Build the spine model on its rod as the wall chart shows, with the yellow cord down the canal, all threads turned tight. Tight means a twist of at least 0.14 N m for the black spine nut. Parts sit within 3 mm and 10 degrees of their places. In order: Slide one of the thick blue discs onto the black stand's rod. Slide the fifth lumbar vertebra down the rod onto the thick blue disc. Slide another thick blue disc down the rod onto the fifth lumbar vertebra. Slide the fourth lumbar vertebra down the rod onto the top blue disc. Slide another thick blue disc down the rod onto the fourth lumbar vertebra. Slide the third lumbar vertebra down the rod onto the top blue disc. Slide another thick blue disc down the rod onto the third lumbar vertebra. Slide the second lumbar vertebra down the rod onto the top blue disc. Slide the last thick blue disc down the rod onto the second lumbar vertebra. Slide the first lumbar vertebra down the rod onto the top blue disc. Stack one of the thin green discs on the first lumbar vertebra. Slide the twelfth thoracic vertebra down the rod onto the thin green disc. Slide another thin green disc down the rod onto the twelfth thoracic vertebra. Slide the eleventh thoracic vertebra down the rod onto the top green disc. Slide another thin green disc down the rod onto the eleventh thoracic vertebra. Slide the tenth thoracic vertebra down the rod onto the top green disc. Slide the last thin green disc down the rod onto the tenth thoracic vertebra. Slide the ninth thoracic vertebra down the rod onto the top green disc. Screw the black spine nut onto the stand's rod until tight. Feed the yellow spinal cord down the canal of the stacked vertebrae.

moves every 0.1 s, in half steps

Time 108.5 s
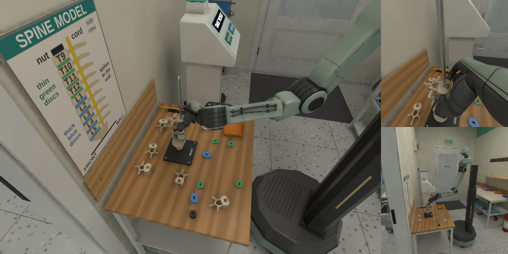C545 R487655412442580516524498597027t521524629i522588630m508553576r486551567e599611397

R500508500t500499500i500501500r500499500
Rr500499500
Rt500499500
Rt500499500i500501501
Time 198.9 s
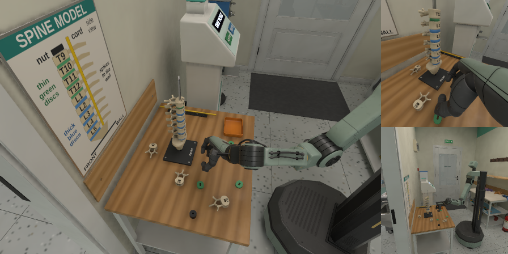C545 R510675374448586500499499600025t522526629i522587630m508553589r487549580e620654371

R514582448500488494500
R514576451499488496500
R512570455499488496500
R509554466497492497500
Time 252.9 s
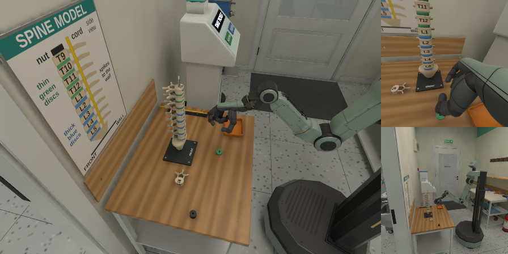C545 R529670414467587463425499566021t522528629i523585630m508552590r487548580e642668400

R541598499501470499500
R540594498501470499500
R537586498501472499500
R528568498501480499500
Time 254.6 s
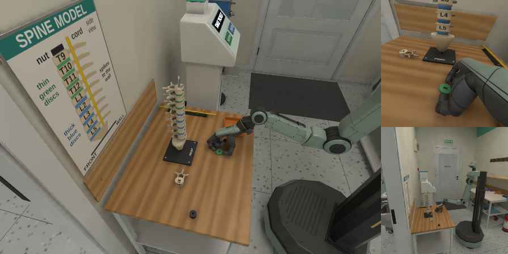C545 R533706410479588457410500543019t522530629i523584630m508552590r487548580e654672399

R500504500500500500500t500510500i501490500
Rt500499499i500499499m500500499r500500499
Rt500499499i500499498m500500496r500500497
Rr500500496
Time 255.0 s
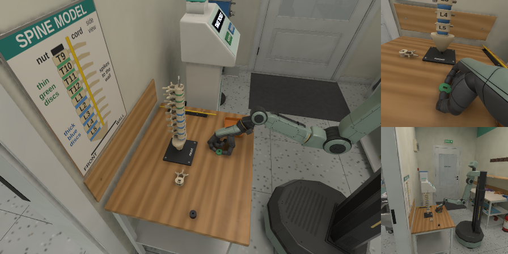C545 R533706410479588457410500543014t523533628i523580630m508553588r487548579e654672399

Rt500502499i501497499m500500496
Rt500502500m500500496r500500496
Ri500498500m500500496
Rr500501497
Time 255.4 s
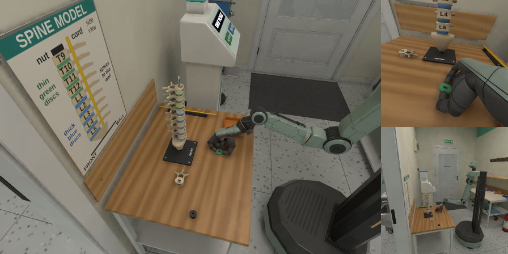C545 R533707410479588457410500543013t523533628i524579630m508553583r487548574e654672399

R501500499
R501490499
R500478500
R499458501i500498499
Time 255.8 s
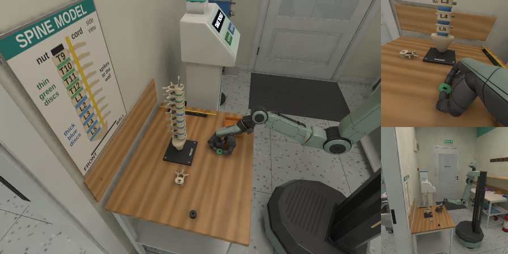C545 R533704410479588457410500543013t523534628i523579630m508553582r487549572e654672399

R499442501
R493422504
R486406505500498500500i500498500
R477400511499496499500t500502499
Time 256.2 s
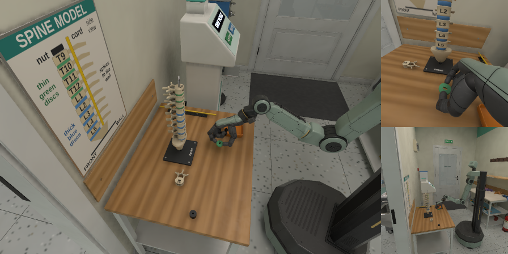C545 R531688410479588457410499543013t523533629i523579630m508553582r487549572e649670401

R469402513499494499500
R463402516499494499500t500503499
R461404518499494499500
R461406518499494499500
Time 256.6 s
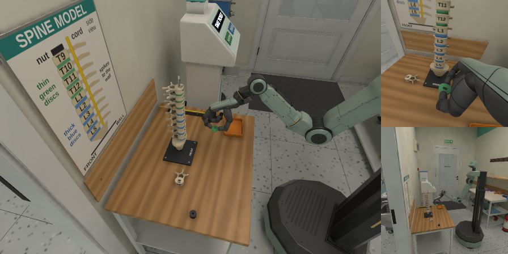C545 R524666414482588456408500539013t523534629i523579631m508553582r487549572e633663407

R460406516500494500500
R459406518500494500500
R460406519
R460406519501496499500
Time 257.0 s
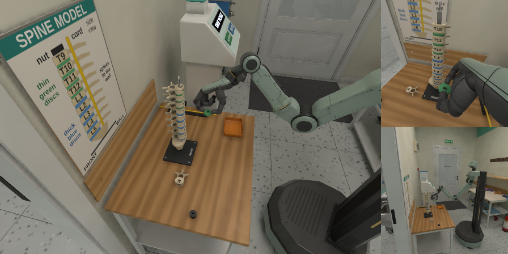C545 R515645418484588455406501535013t523534629i523579631m508553582r487549572e617651414

R461406518501494499500
R462406515500494500500
R460406513500496500500
R460404510500496500500
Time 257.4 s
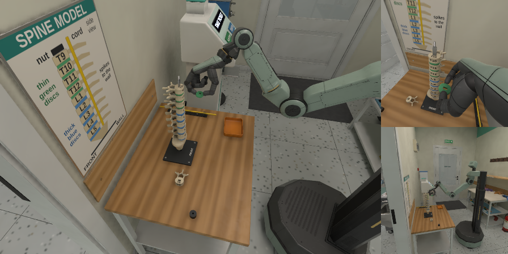C545 R506624421487588454405502531013t523534629i523579631m508553582r487549572e602634420

R462406506500494500500
R458408499501494499500
R455410488501494499500
R452424474500494500500
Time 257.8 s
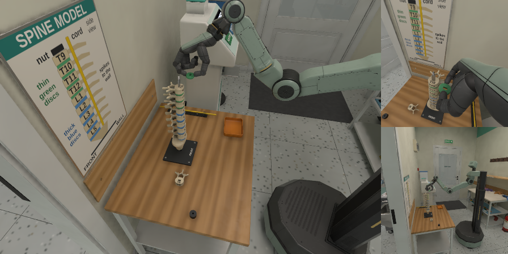C545 R497603421491588454404503526013t523534629i523579631m508553582r487549572e590614423

R453444459500494500500
R461472457501496499500
R474494464501498501500
R486502480i500497499
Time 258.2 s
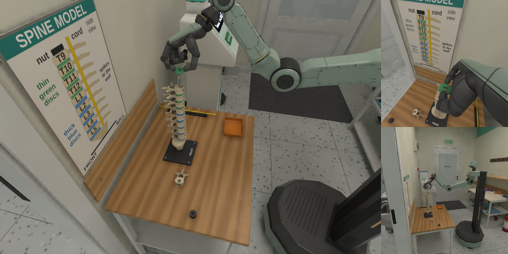C545 R488596412493589454403504522013t523534629i523579631m508553582r487549572e585603418

hold
R501500501500500500500i500498499
hold
hold
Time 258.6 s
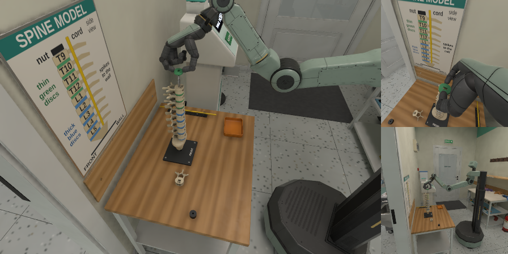C545 R488596412493589454403504522013t523534629i523578631m508553582r487549572e584603418

R500510497
R499516499500502500500
R499516499
R500514500
